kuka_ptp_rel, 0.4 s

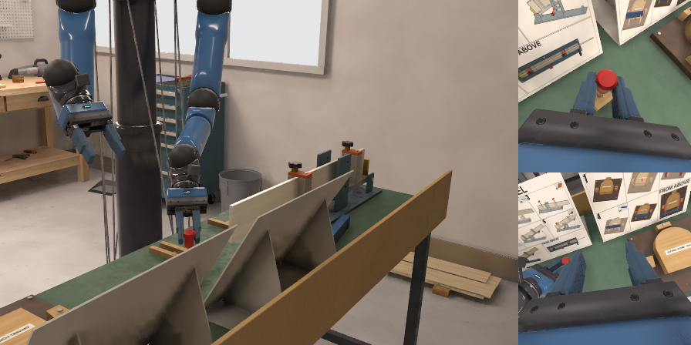R joints 13 22 102 25 -81 153, 682 -264 338, 72 26 -64, 34 -94 0, 60. L joints -30 30 50 -21 -33 -153, 698 -84 126, 74 -20 -64, -26 -97 0, 27. Torso joints 842. Base. Camera 1829 -471 634, -86 43 -28, 44 90 3

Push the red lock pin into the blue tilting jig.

R: PTP_REL {A1 0.00, A2 -0.05, A3 0.12, A4 0.00, A5 -0.04, A6 0.02}
L: PTP_REL {A1 -0.10, A2 -1.94, A3 10.72, A4 3.69, A5 -8.32, A6 -4.60}
L: GRIP(17.1)
